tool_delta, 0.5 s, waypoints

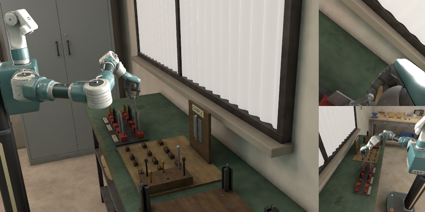R -156 500 1618, 1 100 -1, 95 -1 32, 2, tips 15 35 124, 16 59 125, 7 45 62, -10 43 55, -22 42 51. Base. Camera 1490, -2 33 95, 100 6 0

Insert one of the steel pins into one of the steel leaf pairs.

R500500555500500500498t501514495i502486495m500500500r500500500l500500500 B500500500
